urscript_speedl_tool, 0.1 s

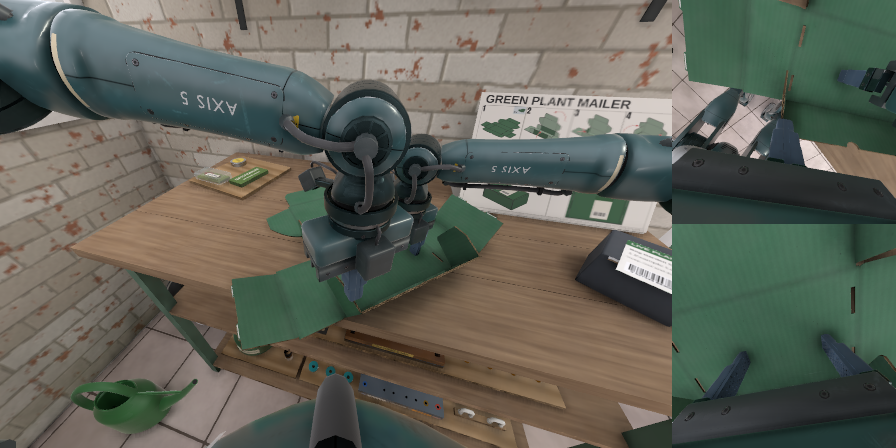R 120 336 322, -1 100 1, 90 0 44, 100. L 24 257 187, 0 100 1, 90 -1 43, 0. Base. Head 0 38. Camera 351, 0 61 79, 100 0 0

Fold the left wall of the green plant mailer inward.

speedl(in_tool([0.000, 0.000, 0.000, 0.00, 0.00, 0.00]), a=5) # right
rq_move(23) # right
speedl(in_tool([0.073, 0.000, 0.008, 0.00, 0.00, 0.00]), a=5) # left
rq_move(255) # left
set_base([0.000, 0.000, 0.00])
set_head([0.00, 0.00])
